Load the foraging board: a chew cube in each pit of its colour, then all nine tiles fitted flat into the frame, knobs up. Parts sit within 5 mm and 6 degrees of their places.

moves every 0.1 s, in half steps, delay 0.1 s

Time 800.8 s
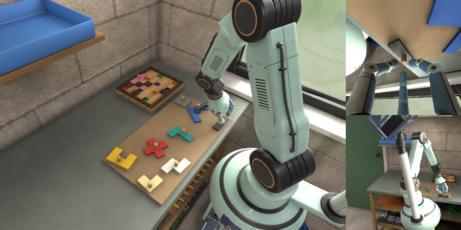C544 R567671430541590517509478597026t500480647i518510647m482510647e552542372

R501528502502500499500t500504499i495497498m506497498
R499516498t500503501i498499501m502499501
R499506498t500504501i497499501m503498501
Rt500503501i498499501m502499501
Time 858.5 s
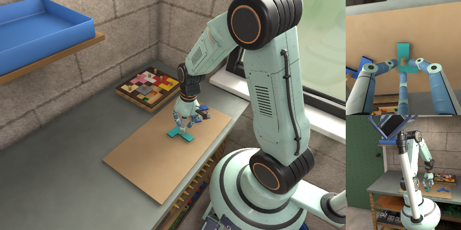C544 R524670412500600500405500468029t500478646i519511647m480511647e547541361

hold
R500510500501500502500
R502520499i499499500m501499500
R502526499t500504499i495497498m506497498
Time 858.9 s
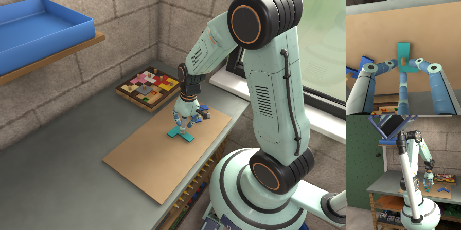C544 R524670412500600500405500468029t500478646i519511647m480511647e547541362

R500526500t500504500i496498500m505498500
R500516500t500504500i496498500m504498500
Rt500503501i497499501m503498501
Rt500504500i496498500m504497500
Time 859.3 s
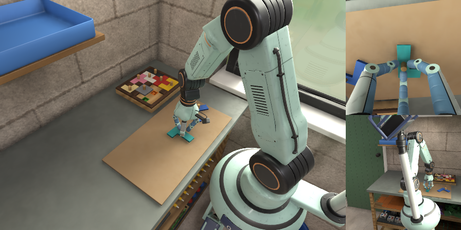C544 R525675412499600500405500468021t500481646i516509646m485509646e545543365

Rt500504500i496498500m504497500
Rt500505500i496497500m505497500
Rt500505500i496497500m505497500
Rt500501500i499499499m502499499
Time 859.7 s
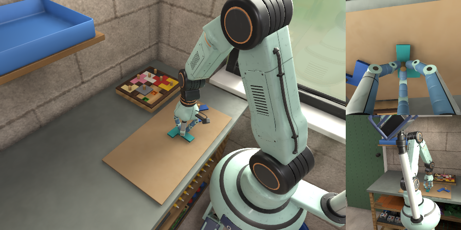C544 R525675412499600500405499468012t500486647i512507647m488506647e545543365

Rt500506496i491495494m509495494
Rt500512493i484491489m516491489
R498500501t500516491i480489487m520489486
R497488503t500515492
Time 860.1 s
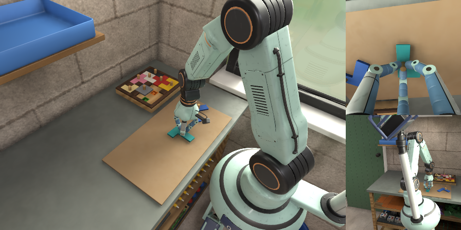C544 R525675412499600500405499468009t500487646i511506646m490505646e545543365

R494478511502504499500
R483476528500514500500
R472478550500526500500
R463484566500538500500
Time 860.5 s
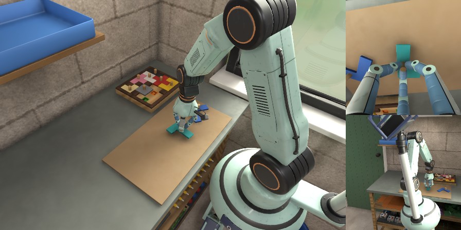C544 R523671415499600501404500472008t500488646i510506646m490505646e546542364

R457486572500548500500
R457488572500554500500
R460490569501556502500
R463492564501556502500
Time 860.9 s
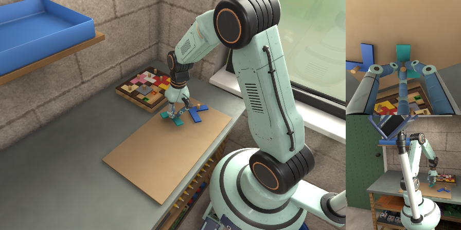C544 R514668430500600501400500507008t500488646i510506646m490505646e542547372

R463492564500558500500
R463494564500558500500
R463496564500556500500
R461496566500556500500
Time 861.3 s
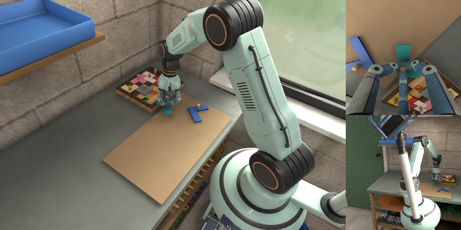C544 R506666444500600500412500548008t500488646i510506646m490505646e539553381

R460496567503556501500
R460498567503552501500
R461498566500546500500
R466502562500538500500
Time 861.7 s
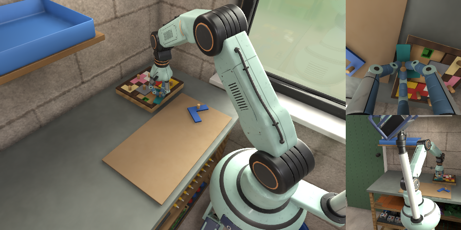C544 R498665459500600501439500580008t500488646i510506646m490505646e535563391

R470506555503528501500
R478508537503516501500
R486512520
R494510511
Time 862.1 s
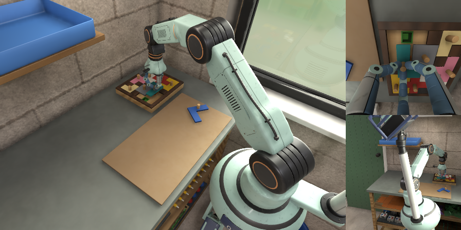C544 R492666471500600501458500591008t500488646i510506646m490505646e532573400

R498506505
R500504500
hold
R500502500
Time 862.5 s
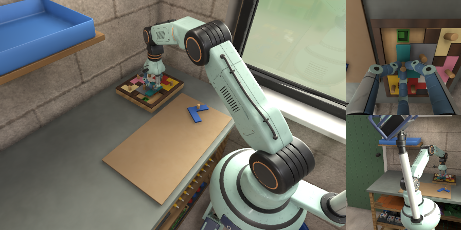C544 R491668472500600501458499591008t500488646i510506646m490505646e531576401

R500502500
hold
hold
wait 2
R500500500499498498500
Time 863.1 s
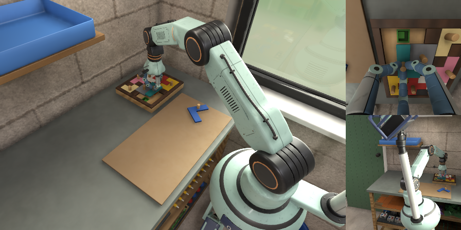C544 R491668472500600501458499591008t500488646i510506646m490505646e531576401

R502502499
R502508499
R500510500
R500510500
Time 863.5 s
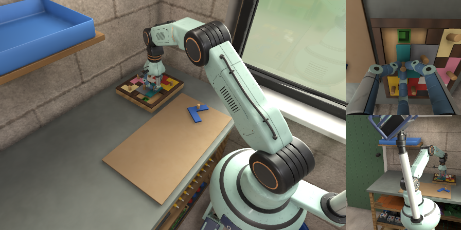C544 R491669472501600501457500590008t500488646i510506646m490505646e531576401

R500508500
hold
R500502500
hold
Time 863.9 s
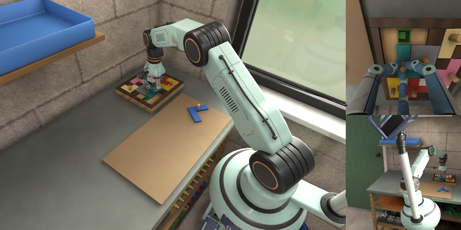C544 R491670472501600501457500590008t500488646i510506646m490505646e531577401

hold
Rt500511494i486492492m515492491
Rt500504498i495497497m505497497
Rt500499500i501500500m499500500
Rt500497500i503502500m497502500
Rt500496500i503502500m497502500
hold
Rt500499500m497502500
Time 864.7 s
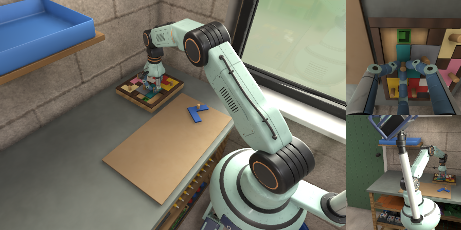C544 R491670472501600501457500590014t500484646i513508646m488507646e531577401

Rt500499500i501501500
R500498500i501501500
R500486500i501501500
R506472498t500495500i505502500m496503500
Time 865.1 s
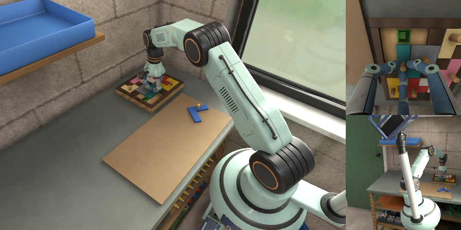C544 R491670472501600501457500590019t500483646i515509646m485508646e531577401

R524468491500496500500
R548470481500492500500t500496501
R579482471500484500500i502501501
R601496463500476500500
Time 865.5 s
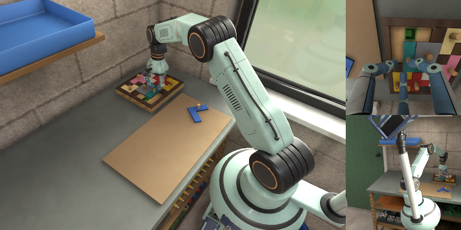C544 R498664469501600501453499588028t500478646i519511646m481511646e536566397

R616502457498470501500
R622504455498464501500
R618506456500466500500
R609508460499472498500
